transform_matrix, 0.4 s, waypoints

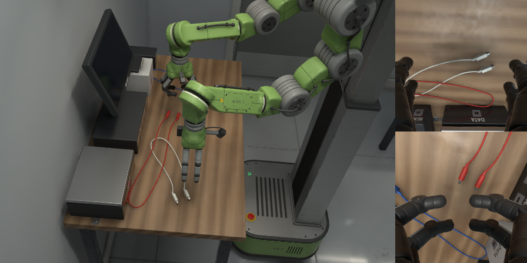R 506 27 96, 0 0 -100, 97 26 0, 27, tips 18 -25 130, 18 18 129, -18 18 129, -18 -18 129. L 433 359 127, 0 0 -100, 0 100 0, 126, tips 18 74 147, 18 -74 147, -18 -74 147, -18 74 147. Base. Camera 419 1145 1086, 0 -69 -73, -100 -7 6
right matrix: -0.255 0.967 -0.002 0.506 0.967 0.255 -0.001 0.027 0.000 -0.002 -1.000 0.096; gripper: 0.027; thumb: 0.018 -0.025 0.130; index: 0.018 0.018 0.129; middle: -0.018 0.018 0.129; ring: -0.018 -0.018 0.129
left matrix: -1.000 -0.003 -0.003 0.433 -0.003 1.000 0.003 0.359 0.003 0.003 -1.000 0.127; gripper: 0.126; thumb: 0.018 0.074 0.147; index: 0.018 -0.074 0.147; middle: -0.018 -0.074 0.147; ring: -0.018 0.074 0.147
base: 0.000 0.000 0.000

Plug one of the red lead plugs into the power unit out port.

right matrix: 0.224 0.975 0.000 0.501 0.975 -0.224 -0.001 0.051 -0.001 0.000 -1.000 0.061; gripper: 0.028; thumb: 0.018 -0.022 0.131; index: 0.018 0.022 0.131; middle: -0.018 0.022 0.131; ring: -0.018 -0.022 0.131
left matrix: -1.000 -0.001 0.000 0.432 -0.001 1.000 0.002 0.359 0.000 0.002 -1.000 0.127
